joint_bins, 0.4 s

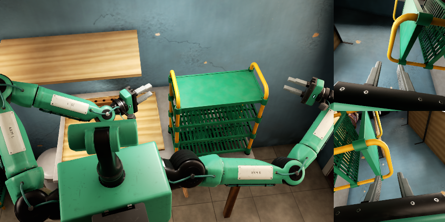R joints 146 109 -106 56 154 -105 -155, 322 -781 441, 64 77 8, -1 -9 100, 36. L joints 122 12 -110 126 -13 -44 41, 436 -208 451, 39 -92 1, 2 0 -100, 35. Torso joints 649. Base. Camera -465 -33 1363, 64 -18 -75, -27 -96 0

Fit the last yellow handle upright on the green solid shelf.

done
